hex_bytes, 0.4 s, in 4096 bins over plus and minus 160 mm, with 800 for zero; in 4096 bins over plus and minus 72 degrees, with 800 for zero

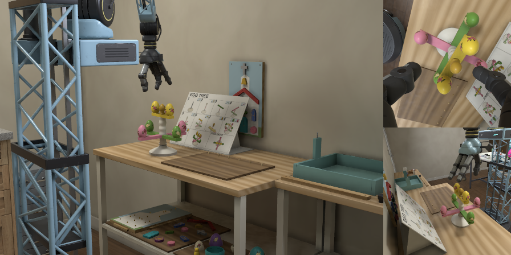R -192 201 2413, 0 100 2, 48 -2 88, 76, tips 0 -50 176, 30 125 157, 0 49 178, -30 120 161. Camera 527, 0 16 99, 100 1 0

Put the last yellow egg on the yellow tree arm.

73D51E5FA8008008005758007A080180080080080085980180080E804
